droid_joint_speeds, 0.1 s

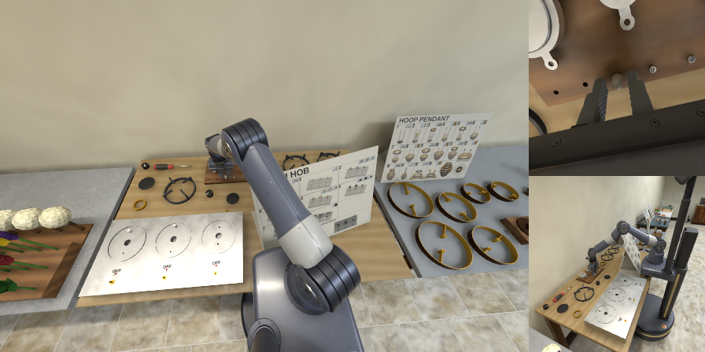R joints -31 69 54 0 57 31, 571 304 43, 0 0 -100, 0 -100 0, 27. Torso joints 581. Base. Camera 15 149 778, 59 -5 -81, -9 -100 0

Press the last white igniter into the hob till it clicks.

[0.00, 0.01, 0.00, 0.00, -0.01, 0.00, 0.75, 0.000, 0.000, 0.000, 0.00]
